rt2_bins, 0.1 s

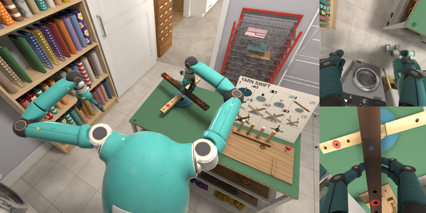R 576 -122 165, 3 3 -100, 74 -67 0, 29, tips 0 -23 144, 12 23 146, -12 24 146. L 301 428 210, 0 0 -100, 0 -100 0, 126, tips 0 75 145, 12 -74 147, -12 -74 147. Base. Camera -248 -149 955, 64 17 -75, 21 -98 -5

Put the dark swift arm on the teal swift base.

0 134 132 119 128 127 141 226 128 128 128 128 128 128 128 128 128 128 128 128 128 128 128 0 128 128 128 128 128 128 128 128 128 128 128 128
